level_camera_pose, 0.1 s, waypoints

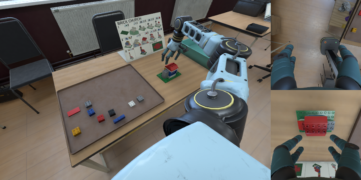R 230 434 637, -6 100 6, -82 -2 -57, 71, tips 18 -43 131, 19 44 131, -19 43 131, -19 -43 131. L -483 241 -65, 0 100 0, 72 0 70, 112, tips 19 66 131, 19 -66 131, -19 -66 131, -19 66 131. Head -44 50. Camera 556, 0 77 64, 100 0 0
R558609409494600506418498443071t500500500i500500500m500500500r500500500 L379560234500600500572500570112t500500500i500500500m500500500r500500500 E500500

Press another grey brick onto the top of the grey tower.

R553606407495600507418500443048t500512500i500488500m500488500r500512500 L379560234500600500571500570112 E504500
